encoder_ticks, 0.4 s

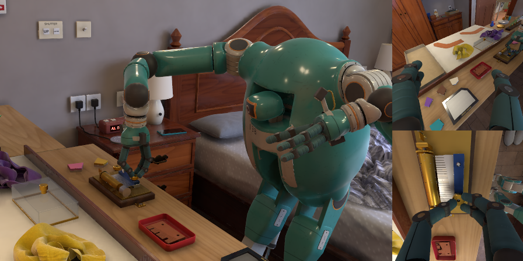R joints 80 57 -67 100 -99 84 57, 490 -182 68, 1 1 -100, -100 -4 -1, 6, tips 0 -10 143, 12 15 146, -12 12 146. L joints 12 58 34 133 -97 66 -102, 445 309 306, 76 -50 -41, -61 -78 -17, 126, tips 0 75 145, 12 -74 147, -12 -74 147. Torso joints 454. Base. Camera 1176 919 630, -61 -73 -31, -78 62 7
2961,2698,1285,3182,922,3005,2700,6,0,-10,143,12,15,146,-12,12,146,2181,2704,2438,3567,942,2803,890,126,0,75,145,12,-74,147,-12,-74,147,454,0,0,2048

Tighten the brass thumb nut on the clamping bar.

2959,2697,1283,3181,923,3005,2696,36,0,-29,146,12,25,147,-12,25,147,2181,2704,2439,3567,942,2804,891,126,0,75,145,12,-74,147,-12,-74,147,454,0,0,2048
